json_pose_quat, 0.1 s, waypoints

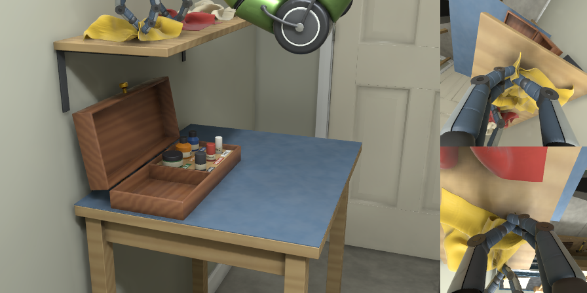R 602 67 412, 0 4 -100, -98 -17 0, 0, tips 0 -5 143, 12 -2 144, -12 3 147. L 612 207 418, 0 -26 -97, 94 33 -9, 0, tips 0 6 145, 12 -5 147, -12 -4 147. Base. Camera 92 1270 559, 30 -90 -33, -95 -31 0
{"right": {"position": [0.602, 0.067, 0.412], "rotation": [0.013, -0.766, 0.642, 0.013], "gripper": 0.000, "thumb": [0.000, -0.005, 0.143], "index": [0.012, -0.002, 0.144], "middle": [-0.012, 0.003, 0.147]}, "left": {"position": [0.612, 0.207, 0.418], "rotation": [0.075, 0.569, 0.812, -0.108], "gripper": 0.000, "thumb": [0.000, 0.006, 0.145], "index": [0.012, -0.005, 0.147], "middle": [-0.012, -0.004, 0.147]}, "base": [0.000, 0.000, 0.000]}

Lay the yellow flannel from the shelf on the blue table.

{"right": {"position": [0.601, 0.065, 0.418], "rotation": [0.013, -0.765, 0.643, 0.014], "thumb": [0.000, 0.019, 0.128], "index": [0.012, -0.016, 0.135], "middle": [-0.012, -0.020, 0.133]}, "left": {"position": [0.612, 0.210, 0.424], "rotation": [0.073, 0.567, 0.814, -0.106], "thumb": [0.000, -0.021, 0.128], "index": [0.012, 0.019, 0.134], "middle": [-0.012, 0.019, 0.134]}}
